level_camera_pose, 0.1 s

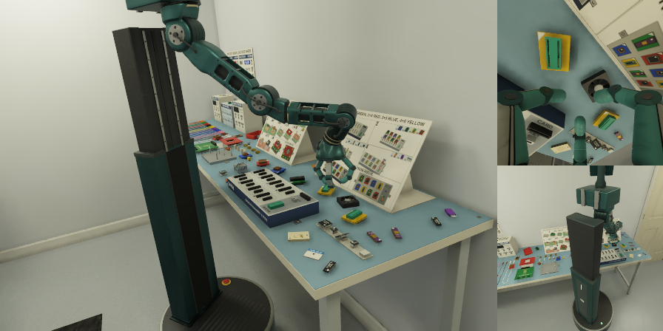R 241 445 1018, 5 99 -9, 59 -10 -80, 46, tips 0 -32 140, 27 16 137, -27 16 137. Base. Camera 509, -4 32 95, 99 11 0
R560611504505599491559490420046t500500500i500500500m500500500 B500500500

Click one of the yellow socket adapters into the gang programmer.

R561611506505599491552489415049t500499500i500500499m500500499
